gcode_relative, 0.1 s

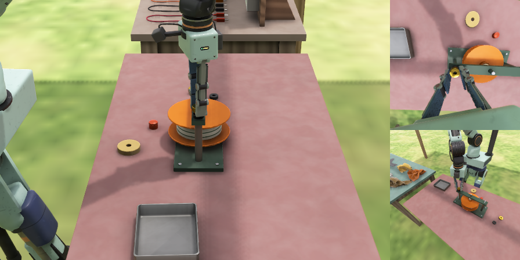R 475 144 162, 1 1 -100, -37 93 1, 26. Base. Camera 570 -1074 805, -7 86 -50, 100 8 -1

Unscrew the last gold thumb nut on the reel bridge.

G91 G1 X0.1 Y0.4 Z0.2 A0.0 B0.0 C0.2 S36.9
